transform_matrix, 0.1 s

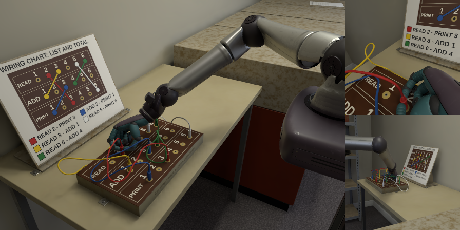R 590 190 48, -22 64 -74, 95 32 0, 1, tips 19 35 105, 20 57 107, 7 45 63, -10 43 56, -22 42 51. Base. Camera 94 694 612, 44 -73 -52, -85 -52 0
matrix: -0.242 0.946 -0.216 0.590 0.699 0.325 0.637 0.190 0.672 0.003 -0.740 0.048; gripper: 0.001; thumb: 0.019 0.035 0.105; index: 0.020 0.057 0.107; middle: 0.007 0.045 0.063; ring: -0.010 0.043 0.056; little: -0.022 0.042 0.051
base: 0.000 0.000 0.000

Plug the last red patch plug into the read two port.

matrix: -0.239 0.945 -0.221 0.588 0.701 0.326 0.634 0.189 0.672 -0.003 -0.741 0.043; gripper: 0.000; thumb: 0.019 0.049 0.097; index: 0.021 0.042 0.098; middle: 0.007 0.045 0.062
